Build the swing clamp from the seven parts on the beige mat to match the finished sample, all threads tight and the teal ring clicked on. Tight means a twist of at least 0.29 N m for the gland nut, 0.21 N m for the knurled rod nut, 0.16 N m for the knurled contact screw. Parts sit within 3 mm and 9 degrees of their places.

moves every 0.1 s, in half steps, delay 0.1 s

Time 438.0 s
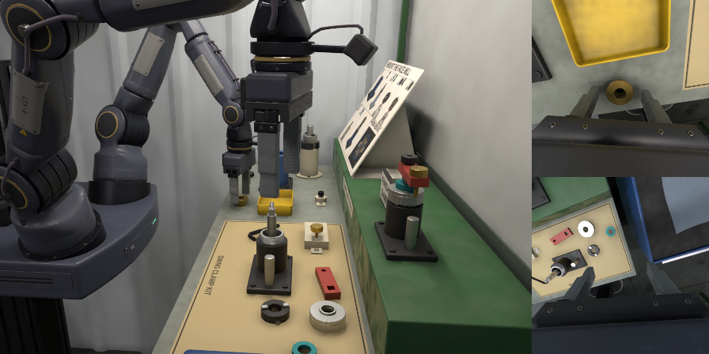C518 R506542372500600500469500405082e432493397 L484605524500600500466500406067e442484548

hold
hold
L498498500500502500460
L498498502500502500460
L498500502500500500460
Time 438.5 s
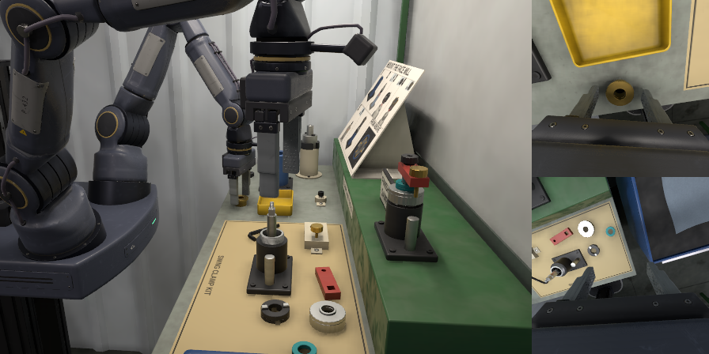C518 R506542372500600500469500405082e432493397 L484605524500600500465500406067e442484548

L498500502500498500460
L498500500500500500460
L498498500500500500490
L498494500500500500490
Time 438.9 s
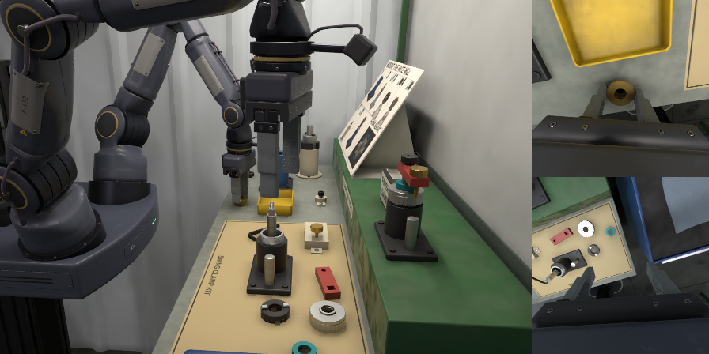C518 R506542372500600500469500405082e432493397 L483606524500600500465500406043e442484548

L500484502500500500490
L500466500
L500450498
L499438488
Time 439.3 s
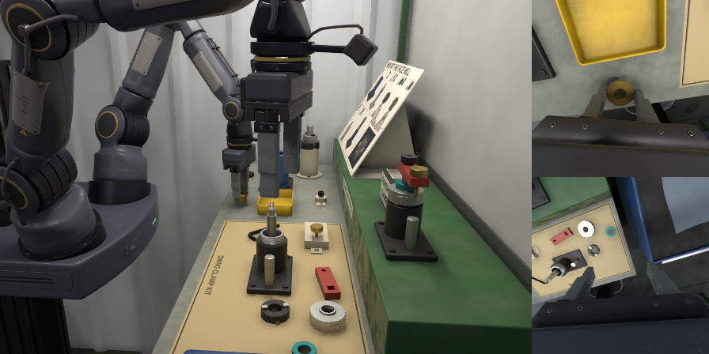C518 R506542372500600500469500405082e432493397 L484601524500600500465500406043e440483549

L503430474500502500500
L509432455
L514444435500502500500
L518456420500504500500
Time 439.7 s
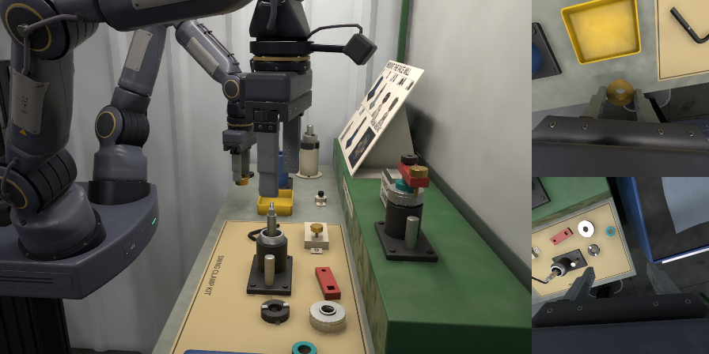C518 R506542372500600500469500405082e432493397 L485587517500600500465500406043e433481550

L519462410
L522464402500504500500
L522468404500504500500
L522468402498504500500
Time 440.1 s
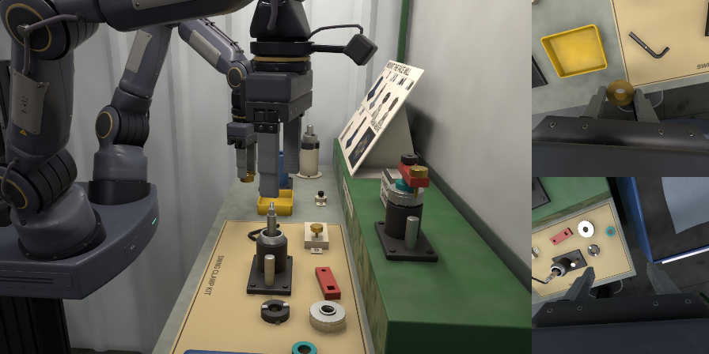C518 R506542372500600500469500405082e432493397 L489580500500600501462501407043e437481542

L520468404498504498500
L519466406500504498500
L520466402500504500500
L522466402498504500500
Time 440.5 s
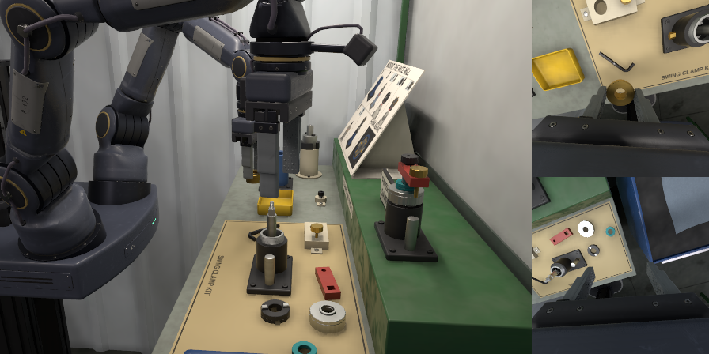C518 R506542372500600500469500405082e432493397 L495572476500600501459501409043e443484530

L522468402498504500500
L521468406500504500500
L522468404500504500500
L519474412498504498500
